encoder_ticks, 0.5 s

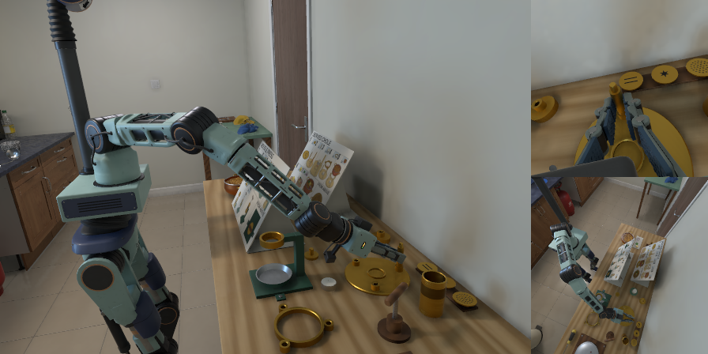R joints 47 80 18 55 76 27 -120, 766 -370 61, 84 8 -53, 9 -100 0, 14. Torso joints 436. Base. Camera 290 -1101 565, 17 93 -31, 98 -20 -6
2580,2960,2258,2675,2912,2354,681,14,436,0,0,2048

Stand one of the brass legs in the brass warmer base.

2576,2959,2252,2673,2908,2353,690,36,436,0,0,2048
